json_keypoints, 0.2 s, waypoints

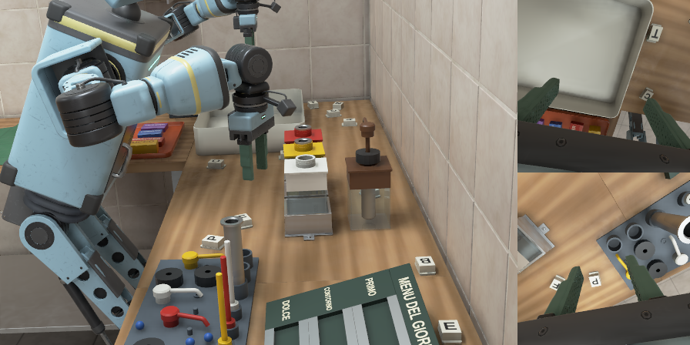R 415 -441 216, 0 0 -100, -38 -92 0, 56. L 383 404 291, 0 0 -100, -2 -100 0, 110. Base. Camera 481 -1792 684, -4 94 -33, 100 2 -6
{"right": {"points": [415.3, -440.8, 336.2, 429.7, -405.4, 216.2, 400.6, -475.9, 216.2]}, "left": {"points": [383.6, 404.4, 410.9, 382.1, 339.1, 291.1, 384.1, 468.9, 290.7]}, "base": [0.0, 0.0, 0.000]}

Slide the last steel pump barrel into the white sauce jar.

{"right": {"points": [399.3, -490.3, 338.2, 415.5, -455.8, 218.2, 382.8, -524.7, 218.2]}, "left": {"points": [383.4, 404.3, 411.1, 382.0, 339.1, 291.3, 384.0, 468.9, 291.0]}, "base": [-0.2, -0.1, 0.000]}
